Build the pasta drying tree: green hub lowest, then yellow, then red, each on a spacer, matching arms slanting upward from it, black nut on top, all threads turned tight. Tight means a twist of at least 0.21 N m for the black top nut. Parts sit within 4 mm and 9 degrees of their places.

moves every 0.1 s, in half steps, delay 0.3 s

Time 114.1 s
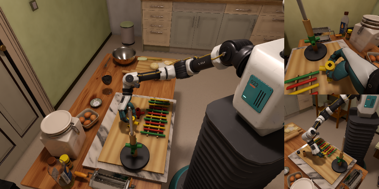C543 R480708419541583461427504432030t515523624i524568625m507568625r490542557l478540552e555652460

R507394459507510496500
R507394462506512498500
R507392462507512499500
R506394461507512499500
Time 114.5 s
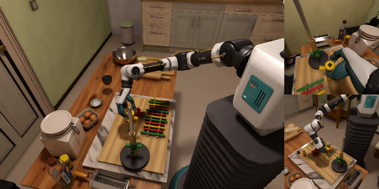C543 R481686411540584464423510437030t515523624i524568625m507568625r490542556l478541551e556644468

R507394459504512499500
R507394459503514500500
R507394459503516500500
R509394458501518502500
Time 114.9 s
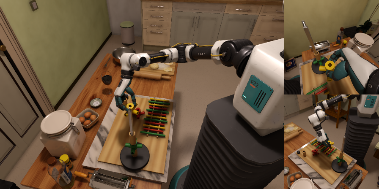C543 R482665403538586465418514444030t515523624i524568625m507568625r490542556l478541551e553635472

R508396454500520503500
R511400448497524505500
R511404440494528508500
R512428437491532511500
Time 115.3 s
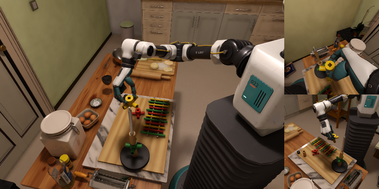C543 R483643395533587463412514454030t515523624i524568625m507568625r490542556l478541551e547633469

R510460436486532512500
R509488447485526510500
R508504464488518508500
R506510482495510504500
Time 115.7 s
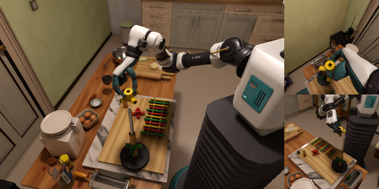C543 R485625384520587454404507472030t515523624i524568625m507568625r490542556l478541551e536642453

R503506492498504501500
hold
hold
R502496496500500500500
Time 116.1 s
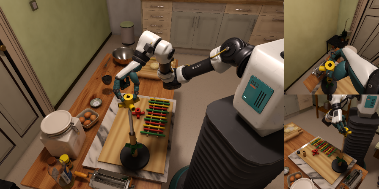C543 R485625376508583445401500486030t515523624i524568625m507568625r490542556l478541551e536653437

hold
hold
hold
hold
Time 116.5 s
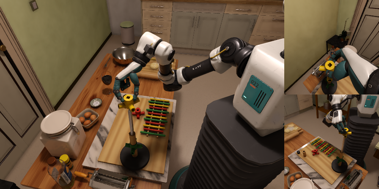C543 R485625376508583445401500486030t515523624i524568625m507568625r490542556l478541551e536654436

R503504497
R505512496500500503500
R505520496
R503526495
R502528496
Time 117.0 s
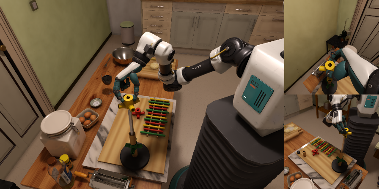C543 R485625376508583445401500486030t515523624i524568625m507568625r490542556l478541551e537654436

R502530496
R502534499
R503540497
R502556496
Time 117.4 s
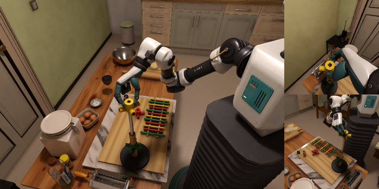C543 R486631375507583445401499486030t515523624i524568625m507568625r490542556l478541551e541658437

R502572496
R500582497
R502584499500498500500
R503584497
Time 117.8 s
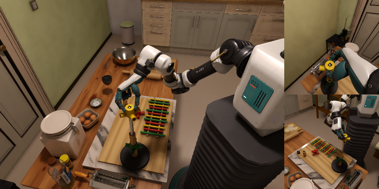C543 R485640375507583445401499486030t515523624i524568625m507568625r490542556l478541551e548662438

R503580497
R500570497
R500554497
R500536497
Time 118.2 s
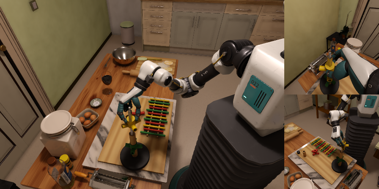C543 R485658375508583445401499485030t515523624i524568625m507568625r490542556l478541551e561669438

R503524497
R502512499
hold
hold
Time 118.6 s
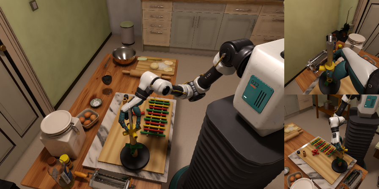C543 R485670375508583445401499485030t515523624i524568625m507568625r490542556l478541551e568673436

hold
R500498497499498498500t501507499i499496499m500497499r500501500
R502498499497498500500t500502500i500499500m500499500r500501500
R500498500t500499500i500501500m500501500r500499500
R500496503t500497500i500503500m500503500r500499500
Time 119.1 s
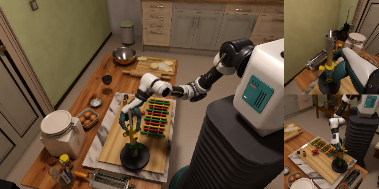C543 R485672375507583445401499485030t515523624i524568625m507568625r490542556l478541551e570673436

R498490513t500495500i500505500m500505500
R497484527t500491500i500511500m500510500r500499504l500500503
R493480541t500494500i500508500l500499503
R489486552500500497500r500499507l501498506
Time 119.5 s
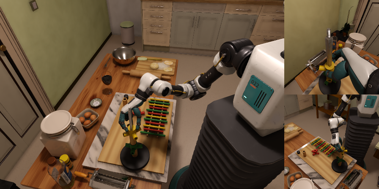C543 R485672376508582444401499485033t516521625i524570626m507569625r490542556l478541551e569672438

R481508567499498496500
R474534580499496493500r500500504l500500503
R473550587499496493500r500500502l500500502
R471554589499498496500r500500502l500500502
